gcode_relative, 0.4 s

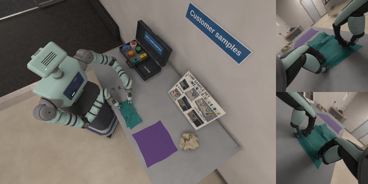R 348 84 13, 13 16 -98, 88 -48 4, 4, tips 14 35 102, 17 49 104, 4 55 104. L 414 149 13, -11 -17 -98, -69 72 -4, 12, tips 13 -27 104, 18 -53 105, 4 -50 104. Base. Camera 696 -250 1207, -18 40 -90, 93 37 -2

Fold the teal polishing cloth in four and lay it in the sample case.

T1 G91 G1 X0.6 Y0.0 Z-0.6 A0.0 B0.0 C0.0 S0.0
T1 M100 (thumb) 0.0 1.4 -0.9
T1 M100 (index) 0.1 -2.7 -0.8
T1 M100 (middle) 0.0 -1.6 -0.1
T2 G91 G1 X0.5 Y-0.3 Z-0.7 A0.0 B0.0 C0.0 S0.0
T2 M100 (thumb) 1.1 -16.7 -5.6
T2 M100 (index) -1.0 10.5 -3.3
T2 M100 (middle) 0.1 4.9 -1.8
